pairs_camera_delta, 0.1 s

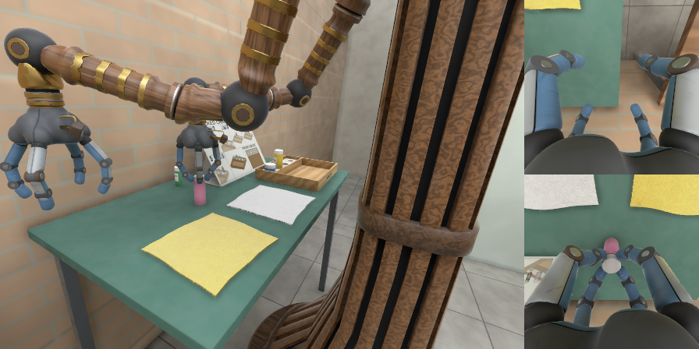R -220 6 848, -4 95 31, -96 5 -27, 32, tips 0 -26 180, 25 0 180, 0 26 180, -26 0 180. L -451 32 555, -4 95 30, 26 30 -92, 130, tips 0 75 179, 74 0 179, 0 -75 179, -74 0 179. Base. Camera 378, 4 -95 -31

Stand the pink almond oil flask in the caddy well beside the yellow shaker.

R: position x=+0 y=+0 z=+0 grip=-16 thumb thumb_x=+0 thumb_y=+7 thumb_z=-3 index index_x=-10 index_y=+0 index_z=-4 middle middle_x=+0 middle_y=-5 middle_z=-3 ring ring_x=+9 ring_y=+0 ring_z=-4 | L: position x=+0 y=+0 z=+0 grip=+1 thumb thumb_x=+0 thumb_y=+0 thumb_z=+1 index index_x=+0 index_y=+0 index_z=+0 middle middle_x=+0 middle_y=+0 middle_z=+0 ring ring_x=+0 ring_y=+0 ring_z=+0 | base forward=+0 left=+0 turn_left=+0.0
